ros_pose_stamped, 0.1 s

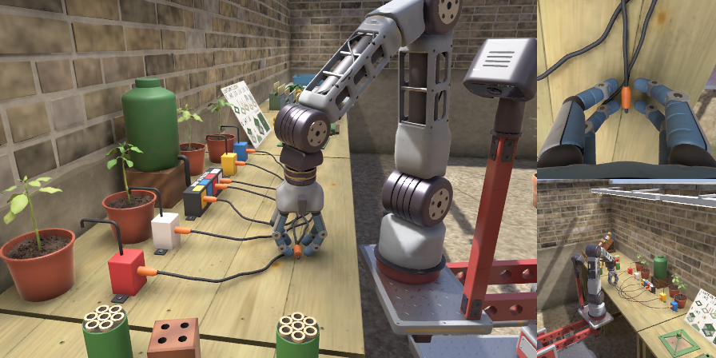R 624 172 21, 0 -12 -99, -100 -2 0, 21, tips 19 -19 147, 18 18 147, -18 19 146, -18 -18 147. Base. Camera 686 881 409, 0 -95 -33, -100 1 -1
pose: {position: {x: 0.6241, y: 0.1722, z: 0.0205}, orientation: {x: 0.714, y: -0.698, z: 0.043, w: 0.041}}
gripper: {position: 0.0209}
thumb: {thumb_x: 0.0188, thumb_y: -0.0186, thumb_z: 0.1466}
index: {index_x: 0.0184, index_y: 0.0183, index_z: 0.1466}
middle: {middle_x: -0.0184, middle_y: 0.0186, middle_z: 0.1465}
ring: {ring_x: -0.0184, ring_y: -0.0182, ring_z: 0.1467}
base: {forward: 0.0000, left: 0.0000, turn_left: 0.000}

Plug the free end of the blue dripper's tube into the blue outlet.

pose: {position: {x: 0.6241, y: 0.1682, z: 0.0175}, orientation: {x: 0.714, y: -0.698, z: 0.043, w: 0.040}}
gripper: {position: 0.0219}
thumb: {thumb_x: 0.0188, thumb_y: -0.0191, thumb_z: 0.1468}
index: {index_x: 0.0184, index_y: 0.0191, index_z: 0.1469}
middle: {middle_x: -0.0184, middle_y: 0.0197, middle_z: 0.1467}
ring: {ring_x: -0.0184, ring_y: -0.0192, ring_z: 0.1470}
base: {forward: 0.0000, left: -0.0001, turn_left: 0.000}
